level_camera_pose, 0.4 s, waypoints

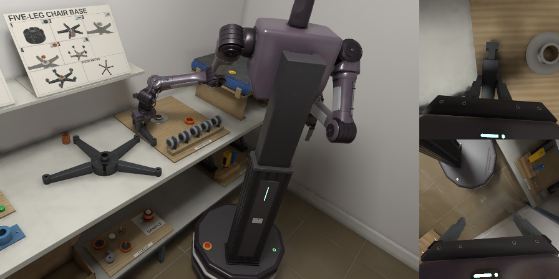R 600 853 1347, 0 100 0, -28 0 96, 110. L -234 920 1333, -16 97 21, 80 0 60, 31. Base. Camera 961, 8 58 81, 99 -13 0
R650713587500600500472500596110 L442730583484597521580500560031 B500500500

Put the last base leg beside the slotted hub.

R650713587500600500471500596110 L442730583484597520580501561000
